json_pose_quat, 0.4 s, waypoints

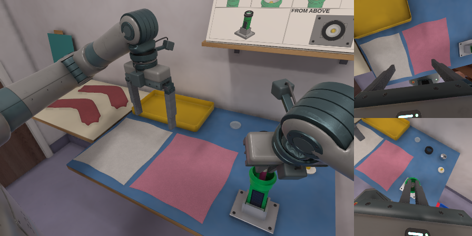R 503 -215 181, 43 28 -86, 55 -84 0, 13. L 508 121 186, 0 0 -100, 0 -100 0, 128. Base. Camera 143 -286 560, 62 53 -58, 61 -79 -8
{"right": {"position": [0.503, -0.215, 0.181], "rotation": [0.075, -0.924, -0.276, -0.255], "gripper": 0.013}, "left": {"position": [0.508, 0.121, 0.186], "rotation": [0.000, 1.000, 0.000, 0.000], "gripper": 0.128}, "base": [0.000, 0.000, 0.000]}

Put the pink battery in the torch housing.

{"right": {"position": [0.504, -0.214, 0.175], "rotation": [0.075, -0.925, -0.276, -0.249], "gripper": 0.000}, "left": {"position": [0.508, 0.120, 0.186], "rotation": [-0.001, 1.000, 0.000, 0.001]}}
